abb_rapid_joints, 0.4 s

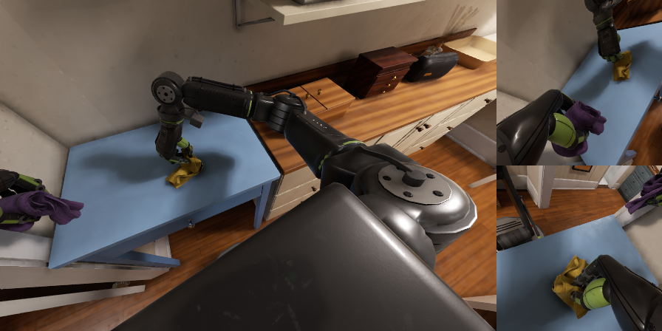R joints 70 20 -66 87 85 -90 -45, 459 -32 194, 8 -26 -96, -29 92 -28, 4, tips 15 33 125, 21 52 126, 3 53 126, -12 48 122, -28 49 109. L joints 39 64 -14 126 80 -89 12, 403 266 310, 0 1 -100, -84 55 0, 15, tips 15 -28 124, 21 -58 126, 4 -59 125, -12 -53 122, -28 -54 109. Torso joints 411. Base. Camera 81 -36 640, 46 -29 -84, -53 -85 0
T_ROB_R: MoveAbsJ [69.6,19.9,-66.1,86.7,84.7,-90.1,-45.5], vmax, fine, tool0;
T_ROB_R: g_MoveTo 4.3;
T_ROB_R: Set_thumb [15.0,33.0,125.3];
T_ROB_R: Set_index [21.3,51.7,125.9];
T_ROB_R: Set_middle [3.4,53.0,126.3];
T_ROB_R: Set_ring [-12.4,47.5,122.0];
T_ROB_R: Set_little [-27.8,49.1,109.5];
T_ROB_L: MoveAbsJ [38.9,63.6,-13.7,126.4,79.7,-88.6,12.3], vmax, fine, tool0;
T_ROB_L: g_MoveTo 15.1;
T_ROB_L: Set_thumb [14.8,-28.0,124.4];
T_ROB_L: Set_index [21.3,-57.6,125.8];
T_ROB_L: Set_middle [4.4,-58.6,125.2];
T_ROB_L: Set_ring [-12.5,-52.7,121.9];
T_ROB_L: Set_little [-27.7,-53.5,109.0];
Set_torso [411.5];
Set_base [0.0,0.0,0.0];

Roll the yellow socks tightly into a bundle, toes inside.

T_ROB_R: MoveAbsJ [73.3,6.7,-78.3,84.0,73.9,-96.0,-40.4], vmax, fine, tool0;
T_ROB_R: g_MoveTo 0.0;
T_ROB_R: Set_thumb [15.9,49.0,120.7];
T_ROB_R: Set_index [20.9,43.1,122.9];
T_ROB_R: Set_middle [4.2,48.3,124.0];
T_ROB_R: Set_ring [-12.3,47.2,121.8];
T_ROB_R: Set_little [-27.7,49.4,109.4];
T_ROB_L: g_MoveTo 11.8;
T_ROB_L: Set_thumb [15.3,-30.0,124.0];
T_ROB_L: Set_index [21.2,-56.2,125.4];
T_ROB_L: Set_middle [4.4,-57.9,125.0];
T_ROB_L: Set_ring [-12.1,-52.2,121.5];
T_ROB_L: Set_little [-27.6,-53.5,109.0];
